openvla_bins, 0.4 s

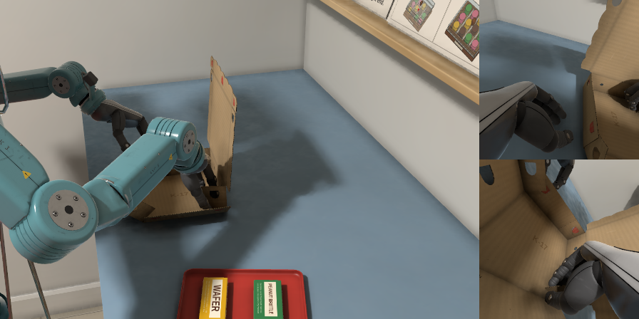R -63 83 1211, 29 85 44, 10 -48 87, 6, tips 14 26 123, 20 46 122, 4 50 124. L -222 -16 1342, 35 89 -29, -73 7 -68, 21, tips 15 -29 124, 21 -65 125, 4 -65 125. Base. Camera 1475, 0 -87 -48

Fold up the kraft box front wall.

128 128 128 128 128 128 25 128 128 128 128 128 128 128 128 128 98 139 117 133 83 116 57 128 128 128 128 128 128 128 128 128 128 128 128
